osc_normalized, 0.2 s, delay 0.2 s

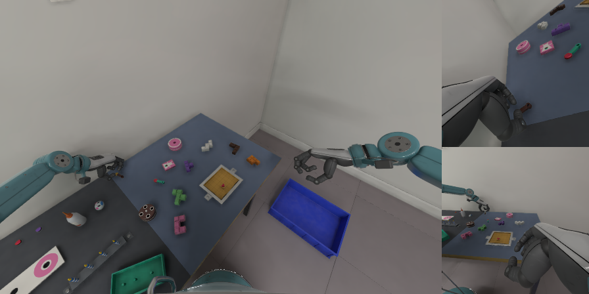R 400 -251 173, -37 53 -76, 82 57 0, 5, tips 18 32 106, 18 61 108, 6 43 74. L 516 446 15, -2 -4 -100, -94 34 0, 6, tips 18 -32 106, 18 -62 108, 7 -43 74. Base. Head 0 48. Camera 139 0 604, 67 0 -74, 0 -100 0

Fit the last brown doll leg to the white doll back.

[0.000, 0.000, 0.000, 0.000, 0.000, 0.000, 0.89, 0.000, 0.000, 0.000, 0.000, 0.000, 0.000, 0.000, 0.000, 0.000, -0.005, 0.002, -0.037, 0.000, 0.000, 0.000, 0.88, 0.000, 0.000, 0.000, 0.000, 0.000, 0.000, 0.000, 0.000, 0.000, 0.000, 0.000, 0.000, 0.000, 0.000]
